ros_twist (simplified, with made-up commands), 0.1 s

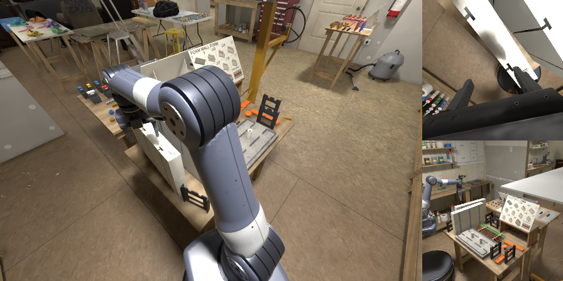R 512 209 376, 0 0 -100, -1 -100 0, 82. Base. Head -20 47. Camera 15 128 821, 64 -24 -73, -35 -94 0

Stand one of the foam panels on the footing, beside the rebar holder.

twist: {linear: {x: 0.000, y: -0.006, z: 0.001}, angular: {x: 0.00, y: 0.00, z: 0.00}}
gripper: {position: 0.082}
cmd_vel: {linear: {x: 0.068, y: -0.239}, angular: {z: 0.29}}
head: {pan: 0.00, tilt: 0.00}
